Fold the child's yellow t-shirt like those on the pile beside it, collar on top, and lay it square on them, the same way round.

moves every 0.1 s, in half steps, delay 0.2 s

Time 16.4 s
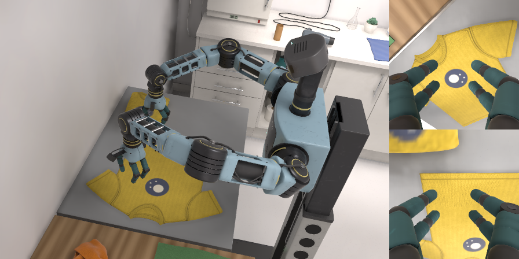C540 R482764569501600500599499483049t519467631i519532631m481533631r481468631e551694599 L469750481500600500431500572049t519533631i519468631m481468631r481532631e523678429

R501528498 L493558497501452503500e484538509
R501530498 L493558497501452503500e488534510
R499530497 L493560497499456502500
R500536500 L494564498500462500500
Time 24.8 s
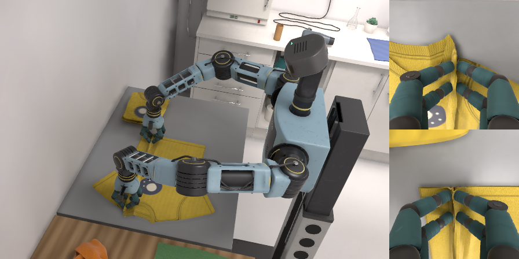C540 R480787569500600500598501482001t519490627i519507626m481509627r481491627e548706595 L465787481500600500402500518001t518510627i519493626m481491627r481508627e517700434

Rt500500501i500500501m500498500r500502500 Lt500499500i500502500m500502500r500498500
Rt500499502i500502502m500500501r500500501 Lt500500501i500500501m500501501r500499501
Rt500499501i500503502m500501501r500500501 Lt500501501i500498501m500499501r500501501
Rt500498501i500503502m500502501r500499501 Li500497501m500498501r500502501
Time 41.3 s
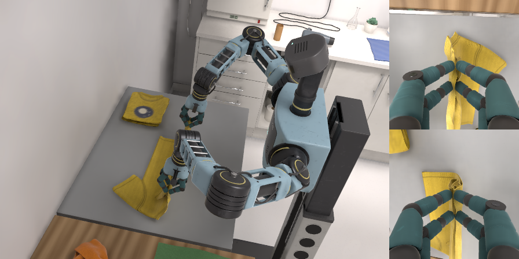C540 R518756562482598503597518483000t519490629i519507628m481508629r481493629e576689619 L503756474483598502403482517000t518510629i519494628m481492629r481508629e535680403

R539536494498500493500 L539536494498500493500
R539536494498500493500 L539536494498500493500
R539538494498500493500 L540536492498500493500e497530490
R539536494500500494500e500508500 L540536492498500493500e495534492
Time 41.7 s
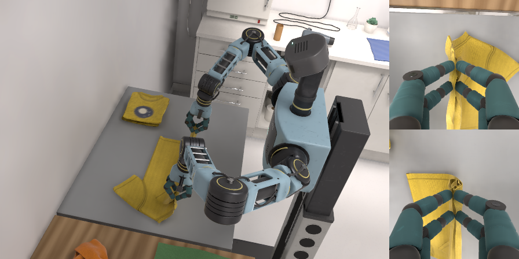C540 R525762561486599502597514482000t519490629i519507628m481508629r481493629e576691620 L509763473486599502402486517000t518510629i519494628m481492629r481508629e535683402

R539538494500500494500 L540538492498502493500e496528494
R537536493498500493500 L537538493500500494500e496520499
R539536494498500493500 L539536494500500494500e498526495
R539536494498500493500 L539536494498500493500e497536492
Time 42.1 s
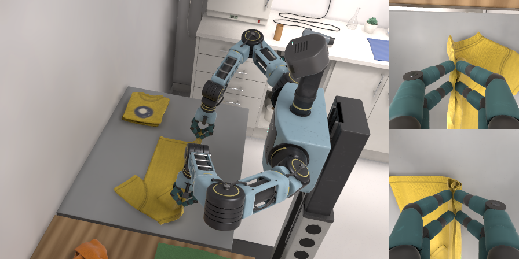C540 R531769560490599502598510482000t519490629i519507628m481508629r481493629e577693621 L515769471490600501402490517000t518510629i519494628m481492629r481508629e534687400

R539536494498500493500 L540534492498500493500
R540534492498500493500 L540536492498500493500
R540534492498500493500 L540534492498500493500
R541532492498500493500 L540532492498500493500e499528497
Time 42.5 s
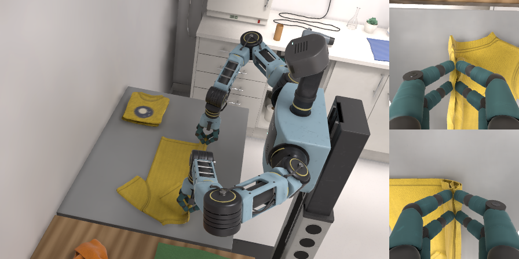C540 R537775559494600501598506482000t519490629i519507628m481508629r481493629e577695621 L521775470494600501402494518000t518510629i519494628m481492629r481508629e534692399

R539530494498500493500 L539530494498500493500e500534494
R536526495498500493500 L537528493500500494500
R529522496 L530522494500500494500
R523516496500500496500 L523516496
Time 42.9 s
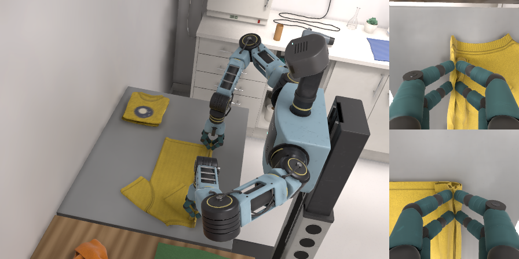C540 R543781558498600500598502482000t519490629i519507628m481508629r481493629e577698621 L528781469498600500402498518000t518510629i519494628m481492629r481508629e534696399

R514510497 L514508497
hold
hold
hold
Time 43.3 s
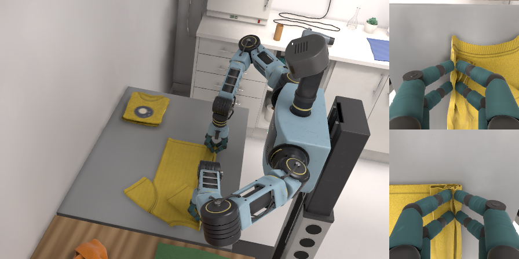C540 R547784557500600500598500482000t519490629i519507628m481508629r481493629e577699621 L532784468500600500402500518000t518510629i519494628m481492629r481508629e534699398

Rt500525484i500465473r500536471 L502500501i500534473
R503500499t500519490i500473483m500472481r500528481 Lt500481490i500526483m500528482r500472482
Rt500505498i500493497m500491496r500508496 Lt500495498i500507497m500509496r500491496
Rt500494502i500508503m500507502r500492502 Lt500506502i500492503m500493502r500507502
Rt500492502i500510503m500509502r500490502 Lt500508502i500489503m500491502r500510502
Rt500491502i500512503m500510502r500489502 Lt500509502i500488503m500489502r500511502
Rt500495501i500507501r500493501 Lt500505501i500492501m500493501r500507501
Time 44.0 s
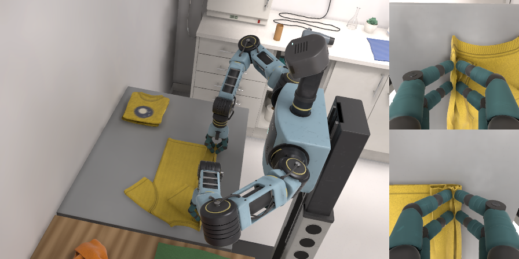C540 R547784557500600500598500482002t519490629i519508629m481509629r481491629e576699621 L532784468500600500402500517002t518510629i519492629m481491629r481509629e534699398

Rt500497500i500504500r500496500 Lt500503500r500504500
R506498500 L505498498
R509498499500500496500t500497500i500503500m500503500r500497500 L508498497499500497500t500503500i500497500m500497500r500503500
R511498498t500498500 L511498498500500496500
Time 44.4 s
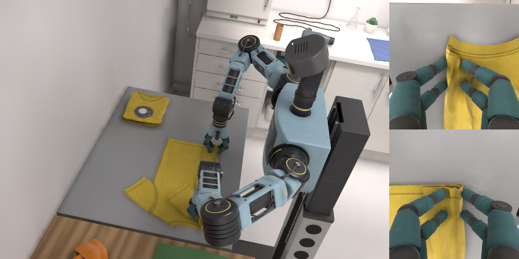C540 R548784557500600500598499482020t519482631i519518631m481518631r481482631e576699621 L532784468501600500402501518021t518518631i519482631m481482631r481518631e534699398

R512498496500500494500t500496500i500504500m500504500r500496500 L511498498498500493500t500504500i500496500m500496500r500504500
R512498496498500493500 L511498498498500493500
R513498499498500493500t500496500i500504500m500504500r500496500 L511498498498500493500t500504500i500496500m500496500r500504500
R513498499498500493500 L513498499498500493500
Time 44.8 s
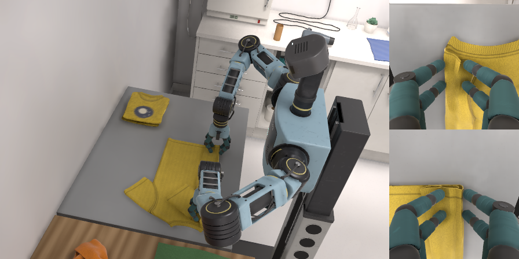C540 R549784557503600500598497482026t519479631i519521631m481521631r481479631e576699621 L533784468503600499402503517026t518521631i519479631m481479631r481521631e534699398

R513498499498500493500t500496500i500504500m500504500r500496500 L513498499498500493500t500504500i500496500m500496500r500504500
R514498497498500493500e496492499 L514498497498500493500
R511498498498500493500t500496500i500504500m500504500r500496500 L512498496500500494500t500504500i500496500m500496500r500504500
R511498498500500494500 L512500496500500494500
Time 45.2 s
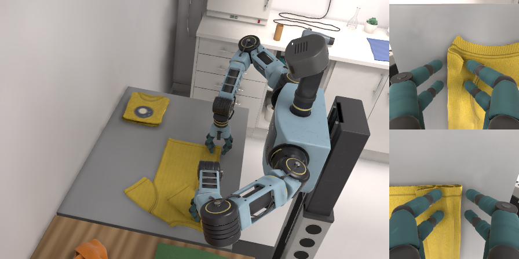C540 R551784556507600499598493483034t519475631i519525631m481525631r481475631e577700621 L535784468507600498402507517034t518525631i519475631m481475631r481525631e534699398

R511498498500500494500 L514500497498500493500
R514498497498500493500 L513498499498500493500
R513498499498500493500i500501500m500501500 L511498498498500493500
L509498499
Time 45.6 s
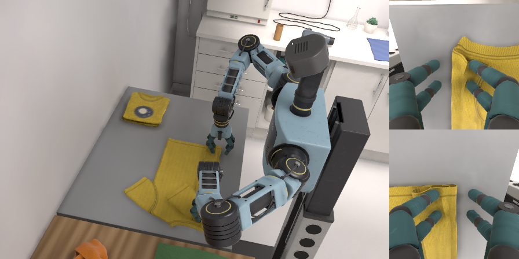C540 R553783556511599498598489482041t519471631i519528631m481528631r481472631e576699621 L537784467511599498402511517041t518529631i519472631m481472631r481528631e534700398

hold
hold
R503500499
hold
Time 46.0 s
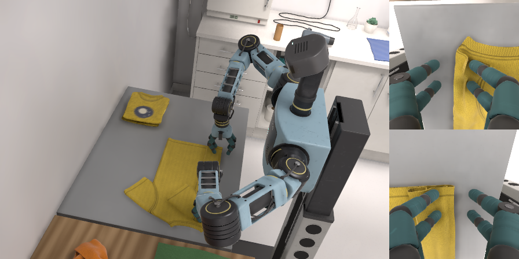C540 R554783556514599498597486483042t519471631i519529631m481529631r481471631e576699621 L539783467514599498402514517042t518529631i519471631m481471631r481529631e534700398

hold
R501492498500498500500 L500492500500502500500
R500482500499494502500 L498482499501506503500
R496470500500492504500 L496470500502508505500
R493460502500488506500 L493460502502512505500
R489458502499486508500 L487456506502514505500
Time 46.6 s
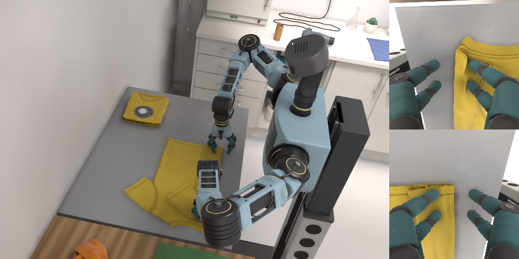C540 R554782556513599498598486484042t519471631i519529631m481529631r481471631e576698621 L538782467513599498403513519042t518529631i519471631m481471631r481529631e534699398

R484458502499482508500t500501500 L480458507502518507500t500499500
R478464502500474506500 L472462511504526506500
R471470504500466506500i500498500m500498500r500501500 L465468512504534506500i500502500m500501500r500499500
R464474505500462504500i500499500m500499500 L456472515502538505500i500501500e488478515
